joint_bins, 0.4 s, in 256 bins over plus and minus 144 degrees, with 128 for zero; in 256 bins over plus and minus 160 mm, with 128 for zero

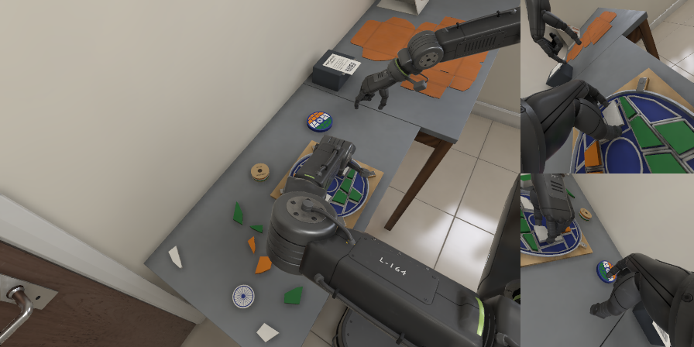R joints 107 84 -123 116 80 -37 7, 463 -329 115, 0 0 -100, 88 48 0, 37, tips 12 5 105, 13 73 105, 5 37 62, -8 34 55, -18 33 50. L joints 88 4 -117 87 91 -26 -1, 440 -146 41, 0 0 -100, -12 99 0, 25, tips 12 -13 105, 13 -64 105, 5 -37 61, -8 -34 54, -18 -33 49. Torso joints 672. Base. Camera 301 350 757, 39 -40 -83, -81 -58 -9

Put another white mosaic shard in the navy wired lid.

128 128 128 128 128 128 128 117 128 128 128 128 128 128 128 128 128 128 128 128 128 128 128 128 128 128 128 128 128 128 69 128 128 128 128 128 128 128 128 128 128 128 128 128 128 128 128 128 128 128
